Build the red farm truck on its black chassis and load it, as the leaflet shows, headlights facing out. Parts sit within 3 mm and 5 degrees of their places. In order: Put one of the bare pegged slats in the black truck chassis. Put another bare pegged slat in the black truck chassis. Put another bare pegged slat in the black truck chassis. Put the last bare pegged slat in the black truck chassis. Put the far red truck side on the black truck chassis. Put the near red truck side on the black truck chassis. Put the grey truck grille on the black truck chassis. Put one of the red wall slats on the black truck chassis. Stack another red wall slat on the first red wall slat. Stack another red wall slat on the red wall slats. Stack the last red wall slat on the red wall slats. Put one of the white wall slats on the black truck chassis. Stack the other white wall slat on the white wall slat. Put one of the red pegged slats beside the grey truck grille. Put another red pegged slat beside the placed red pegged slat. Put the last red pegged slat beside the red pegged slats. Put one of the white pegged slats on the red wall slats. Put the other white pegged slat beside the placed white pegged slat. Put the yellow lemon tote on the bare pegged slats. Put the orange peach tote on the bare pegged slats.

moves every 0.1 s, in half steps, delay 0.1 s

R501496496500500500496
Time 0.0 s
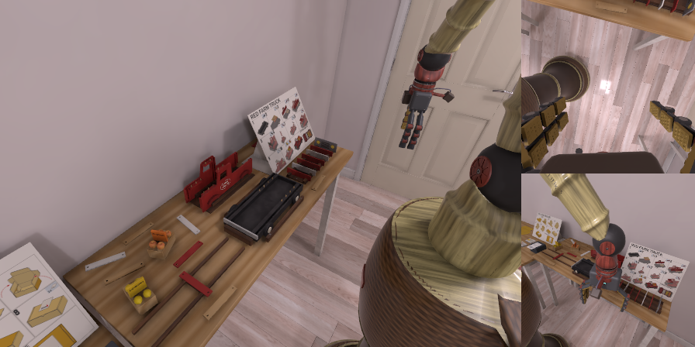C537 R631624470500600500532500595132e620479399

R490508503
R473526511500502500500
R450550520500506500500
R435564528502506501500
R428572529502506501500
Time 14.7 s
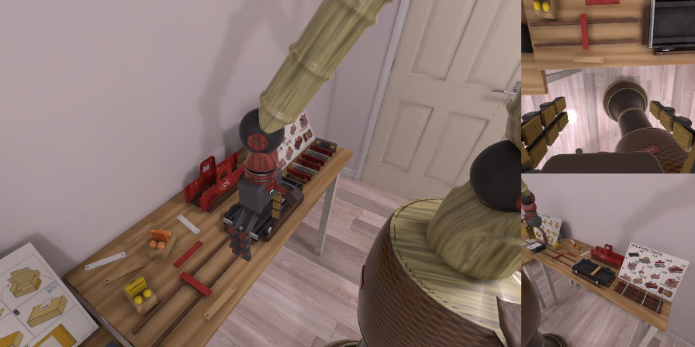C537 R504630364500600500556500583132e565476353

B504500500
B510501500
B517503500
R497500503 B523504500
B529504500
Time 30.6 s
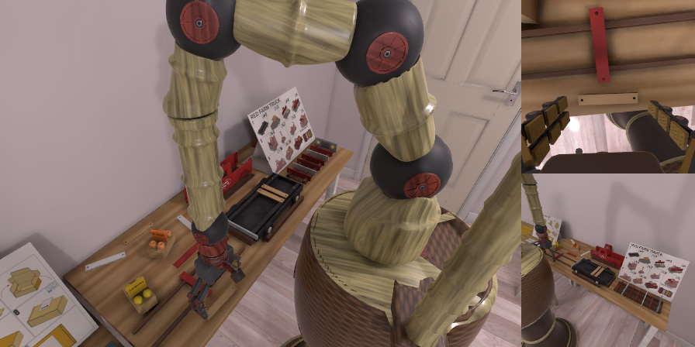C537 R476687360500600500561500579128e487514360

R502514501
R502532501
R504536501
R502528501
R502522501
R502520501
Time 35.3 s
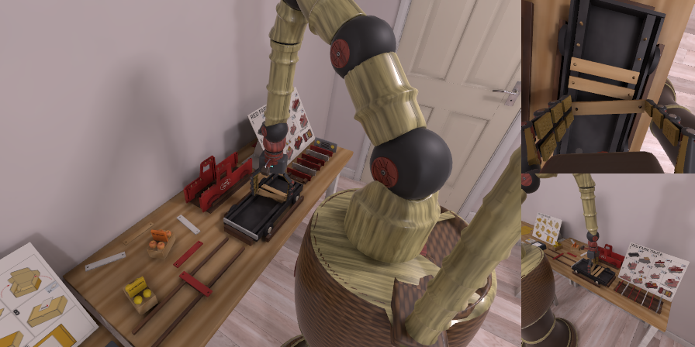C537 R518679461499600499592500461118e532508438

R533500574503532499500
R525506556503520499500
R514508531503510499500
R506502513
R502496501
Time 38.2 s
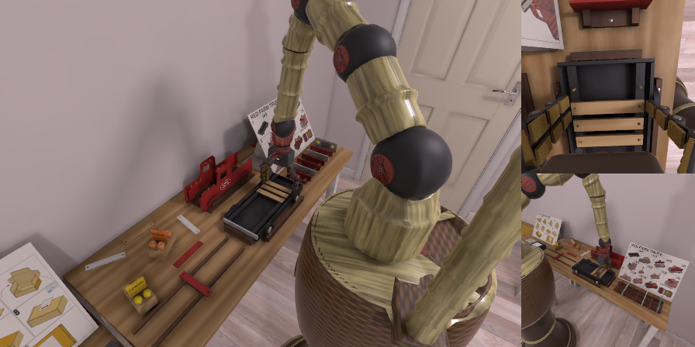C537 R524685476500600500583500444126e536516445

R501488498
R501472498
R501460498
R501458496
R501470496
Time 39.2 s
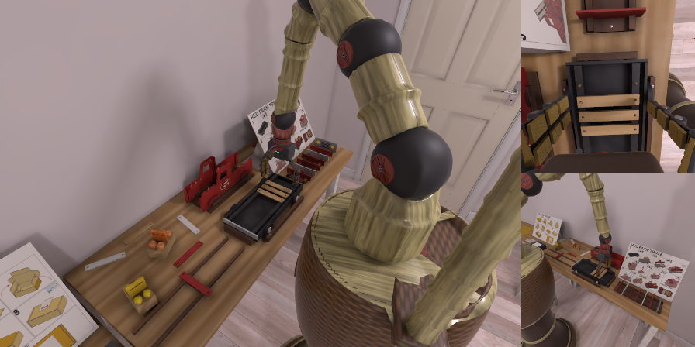C537 R524678476500600500583500444126e537509441

R461472479500472500460
R449484475500464500500
R441492475500460500460
R440492476499458502460
R443490475499458502460
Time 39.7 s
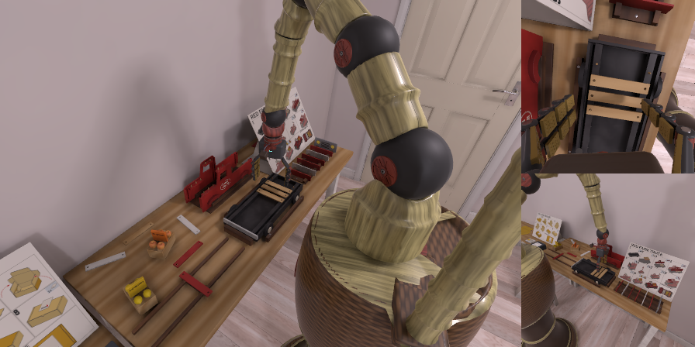C537 R512673471500600500595500469103e529507436

R447490475499460502460
R446490474500460500460
R444490473500458500460
R436490471500458500467
R434490470499460502500
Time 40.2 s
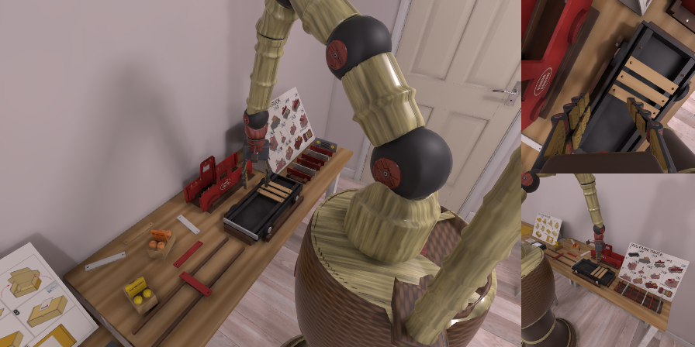C537 R498672465501600500600499506057e519506430

R437490473499460502500
R445490476499458502500
R447490477500458500500
R446490474500458500500
R442492473499460502500
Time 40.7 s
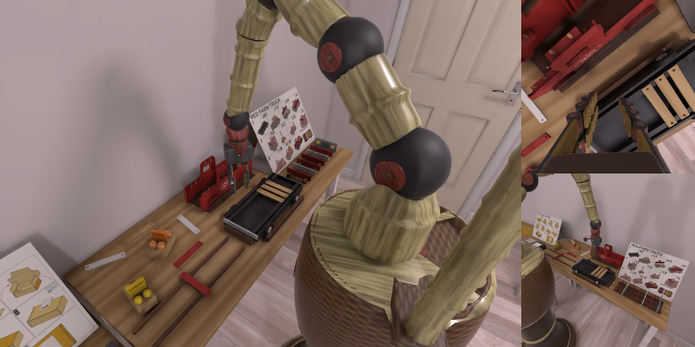C537 R481670458501600500590499544038e510506423

R442492473499460502500
R442492473499460502500
R444490473500458500500
R443490475500458500500
R443490475499458502500
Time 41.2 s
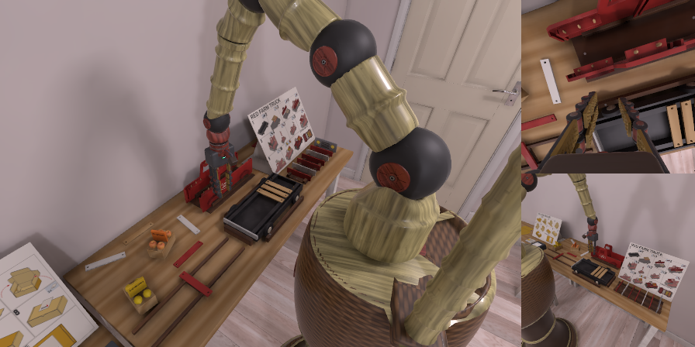C537 R467669453501600500571500571038e503507417

R446492474499458502500
R447492475499460502500
R444494473500460500500
R438494471500462500500
R440498472502462501500
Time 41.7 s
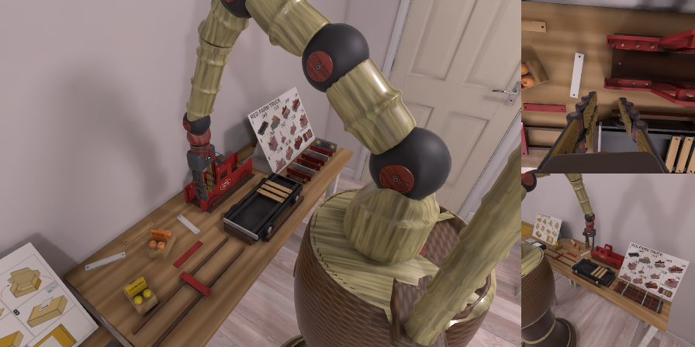C537 R453668447501600500541500591038e495510412

R445498476501462503500
R447500477499460502500
R447502477499460502500
R446504474499460502500
R446502474500460500500
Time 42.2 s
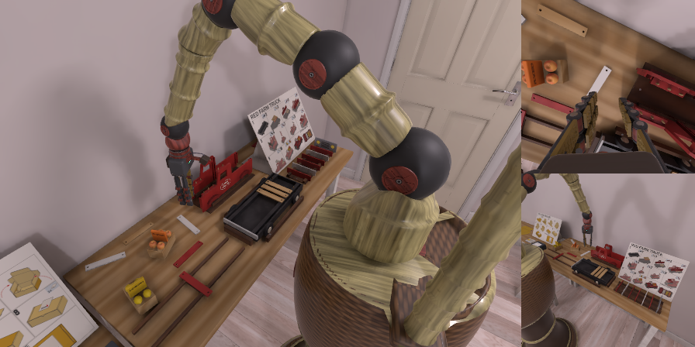C537 R438669441501600500507500600038e488514407

R444502473500458500500
R441502475499458502500
R442504473499458502500
R443502475501460503500
R443502475502460501500
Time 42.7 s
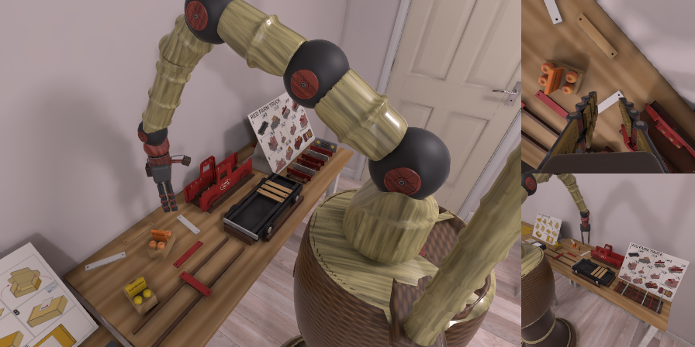C537 R423670434501600500471500596038e481520402

R445502476500458500500
R445504476499458502500
R449504477499460502500
R447506477499460502500
R445510476499462502500
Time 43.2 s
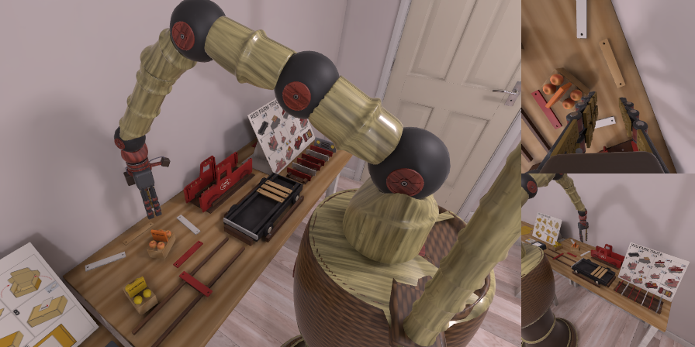C537 R409672428501600500439501579038e475528397

R445522476499462502500
R451532478501466503500
R467542486502476501500
R484542492499486502500
R497528497499494502500
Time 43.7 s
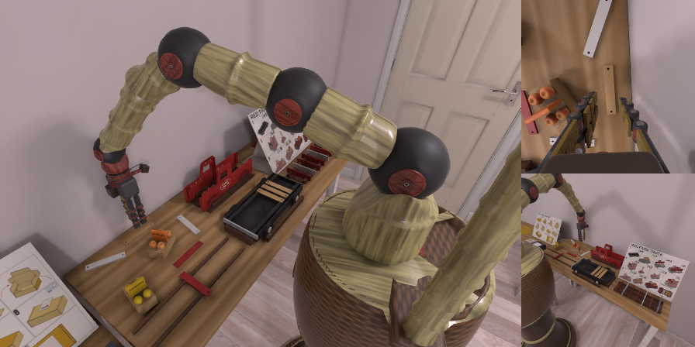C537 R396680423501600500420501559038e469541394

hold
hold
hold
hold
hold
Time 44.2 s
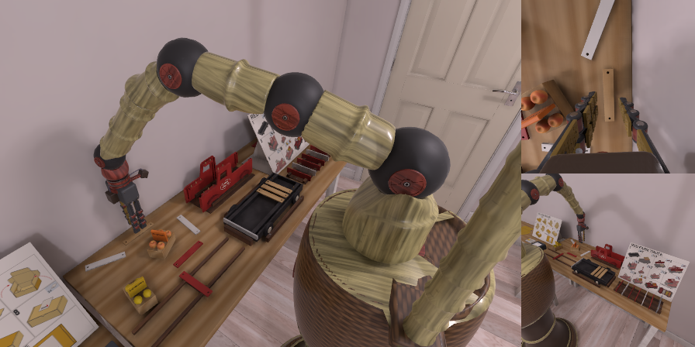C537 R396683423500600500419500558038e469542394

hold
R503496503
hold
hold
hold
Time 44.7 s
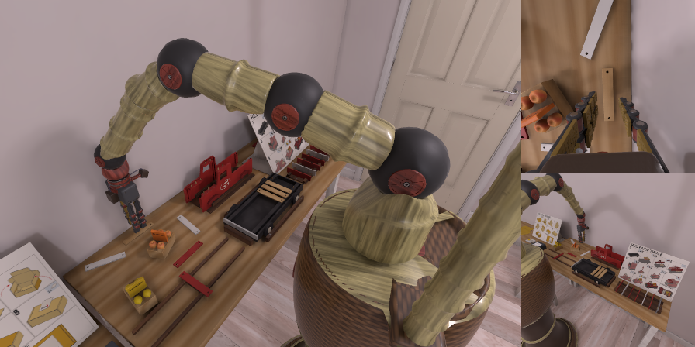C537 R396683424500600500419500558038e469542395

R502514501
R502530501
R504538501
R499528502
R502522501
R503518499
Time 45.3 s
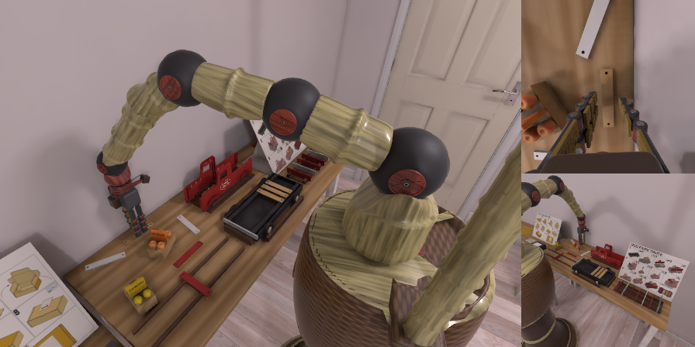C537 R396691424501600500419501558038e467549395

R503510499
hold
hold
hold
R504496501
hold
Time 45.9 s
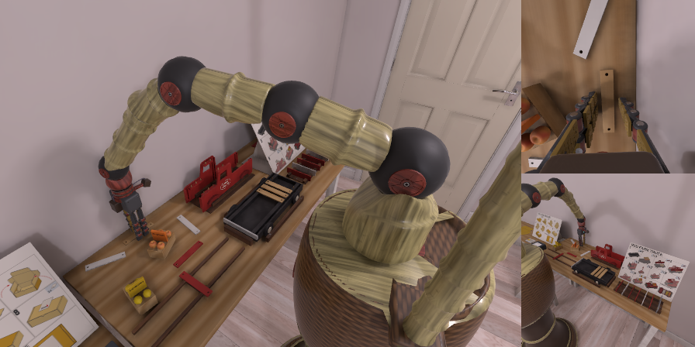C537 R396693424500600500419500558038e467550395

R504494501
hold
hold
hold
R503498499500500500478
hold
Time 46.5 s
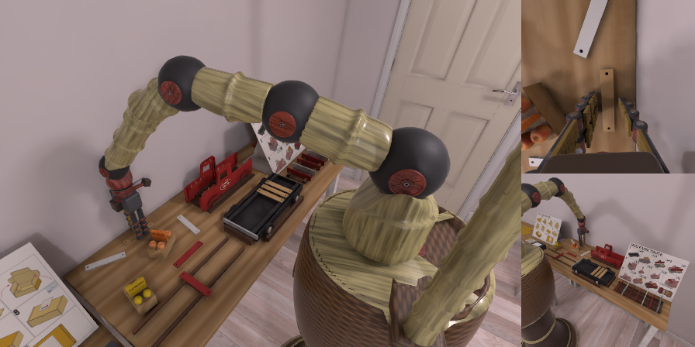C537 R396693424500600500419500558038e467550395

R504496501
hold
hold
R503496499
hold
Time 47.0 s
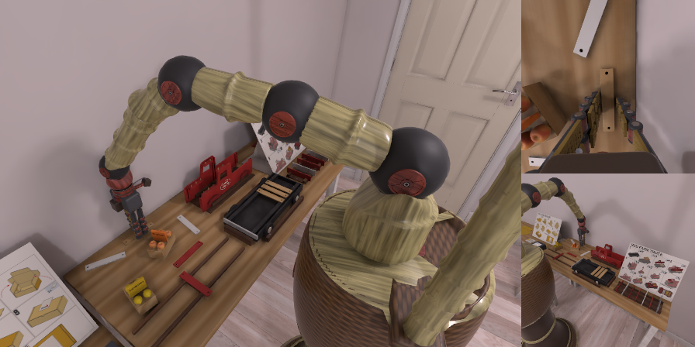C537 R396693424500600500419500558022e467550395

hold
R504494501
R509476503500504500493
R523454508500508500504
R549442522500516500500
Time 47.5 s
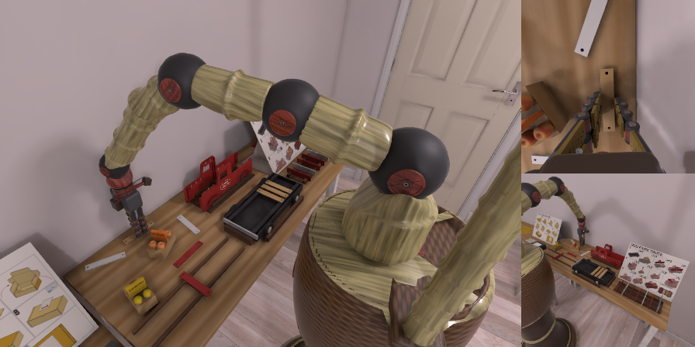C537 R398689425500600500420500560021e468545396

R581444534500524500500
R600450542500532500500
R603448546498534499500
R603448546499534497500
R601448545499534497500
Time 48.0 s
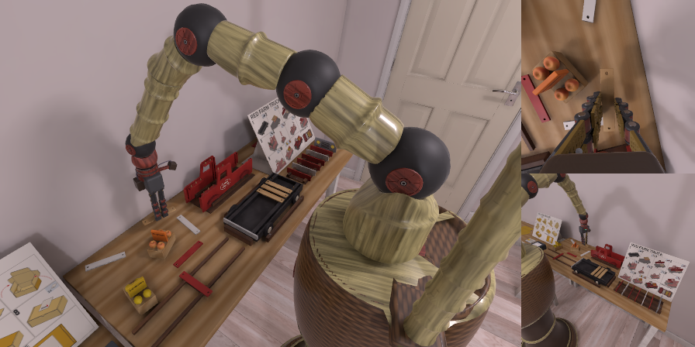C537 R420676435499600500438499579021e480525403

R601450543499534497500
R603454544501534498500
R605462544501532498500
R607470545501532498500
R605476546499534497500
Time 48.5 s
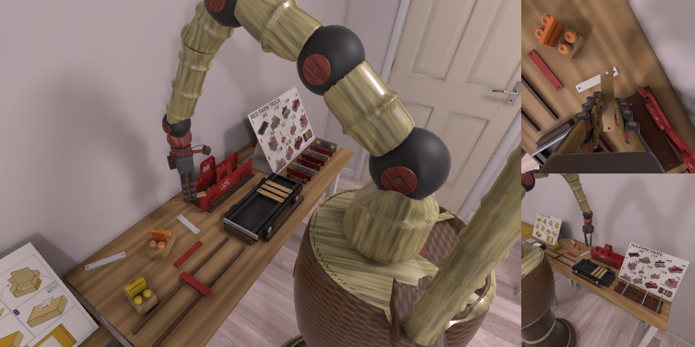C537 R449665447499600500466500594021e495510410

R606478547499536497500
R607478545501538498500
R609478546501538498500
R610480544501536498500
R610484544501536498500
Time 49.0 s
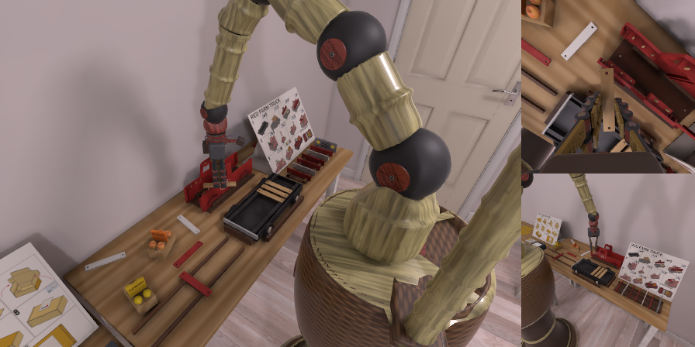C537 R473661458499600500495500600021e511502418

R609498546501536498500
R608512548501536498500
R609524546501536498500
R608528543501536498500
R608530543501536498500
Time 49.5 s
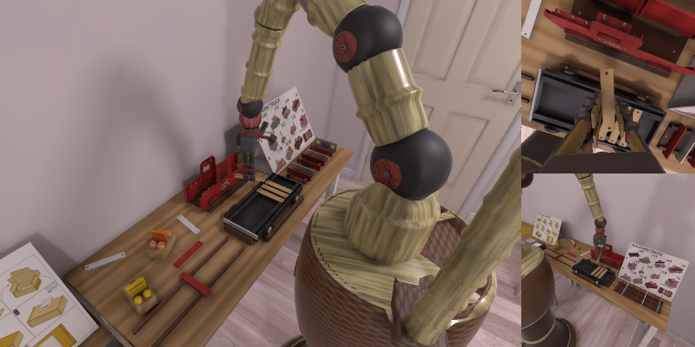C537 R500665471499600499527501596021e526502429

R608528543501536498500
R605528544501534498500
R598526540503532499500
R578528530503526499500
R554524522503518499500
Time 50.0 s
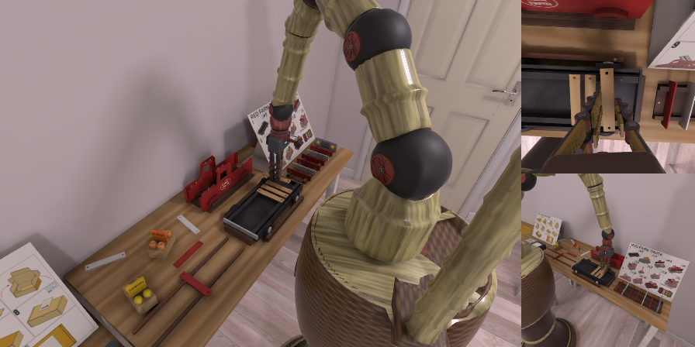C537 R525673481499600499553501585021e540508440

R526514511501508498500
R509504503
hold
hold
hold
